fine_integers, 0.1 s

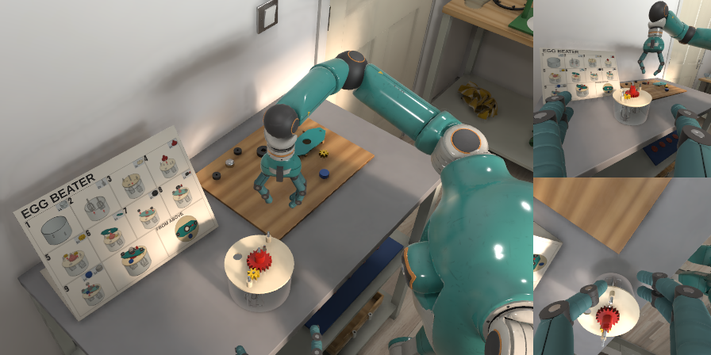R 458 -184 184, -2 2 -100, -100 4 2, 39, tips 0 -28 145, 12 27 146, -12 27 146. L 453 196 197, 36 -93 -7, -93 -36 0, 126, tips 0 75 145, 12 -74 147, -12 -74 147. Base. Camera 457 701 1170, 3 -69 -72, -100 -4 0
45796,-18401,18379,-21743,22624,447,3866,0,-2842,14539,1152,2732,14638,-1151,2737,14642,45350,19610,19737,15386,-10514,14376,12610,0,7515,14544,1152,-7409,14652,-1151,-7409,14653,0,0,0

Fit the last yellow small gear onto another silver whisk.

43986,-23388,17179,-23966,20390,349,3832,0,-2869,14538,1152,2767,14634,-1152,2744,14640,45350,19609,19720,15393,-10515,14376,12610,0,7516,14544,1151,-7410,14652,-1151,-7410,14652,0,-7,-2
